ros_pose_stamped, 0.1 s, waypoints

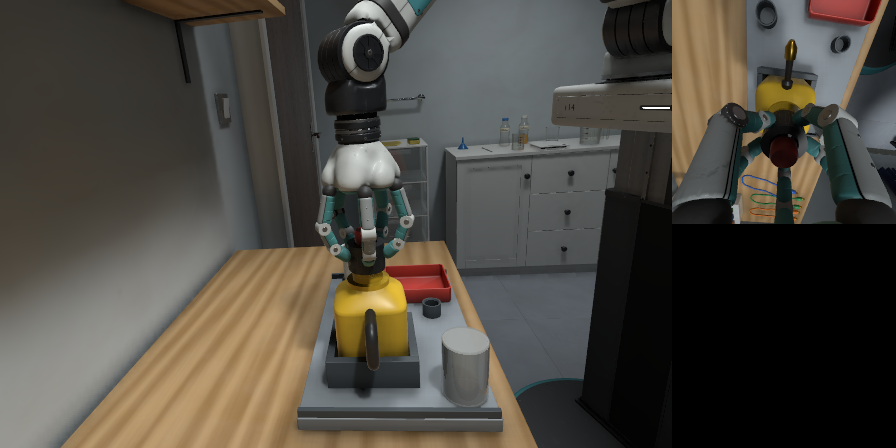R 670 166 210, 0 0 -100, -43 90 0, 45, tips 0 -30 146, 29 -10 146, 18 25 146, -18 25 146, -29 -9 146. Camera 803 677 415, -17 -94 -30, -97 21 -9
pose: {position: {x: 0.6704, y: 0.1662, z: 0.2095}, orientation: {x: -0.223, y: 0.975, z: 0.001, w: 0.001}}
gripper: {position: 0.0450}
thumb: {thumb_x: 0.0000, thumb_y: -0.0301, thumb_z: 0.1459}
index: {index_x: 0.0288, index_y: -0.0098, index_z: 0.1455}
middle: {middle_x: 0.0182, middle_y: 0.0248, middle_z: 0.1459}
ring: {ring_x: -0.0178, ring_y: 0.0250, ring_z: 0.1463}
little: {little_x: -0.0291, little_y: -0.0090, little_z: 0.1455}

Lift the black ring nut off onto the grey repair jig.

pose: {position: {x: 0.6709, y: 0.1663, z: 0.2093}, orientation: {x: -0.292, y: 0.956, z: -0.001, w: -0.001}}
gripper: {position: 0.0305}
thumb: {thumb_x: 0.0000, thumb_y: -0.0032, thumb_z: 0.1306}
index: {index_x: -0.0056, index_y: 0.0015, index_z: 0.1232}
middle: {middle_x: -0.0041, middle_y: -0.0066, middle_z: 0.1224}
ring: {ring_x: 0.0049, ring_y: -0.0068, ring_z: 0.1216}
little: {little_x: 0.0050, little_y: 0.0034, little_z: 0.1226}
